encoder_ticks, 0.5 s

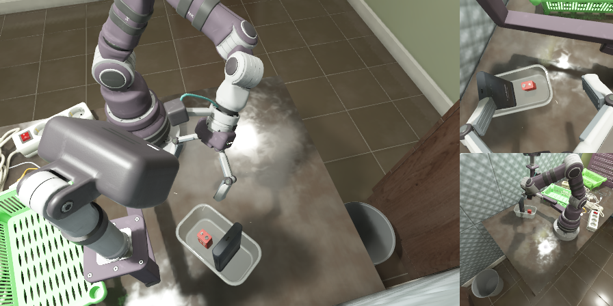R joints 8 26 -30 105 47 56 -111, 93 -226 940, -51 -36 -78, -57 82 0, 92. Camera 96 -445 1363, 13 51 -85, 97 -25 0
2138,2340,1704,3245,2585,2685,785,92

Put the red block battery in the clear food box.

2134,2341,1700,3241,2592,2690,778,92
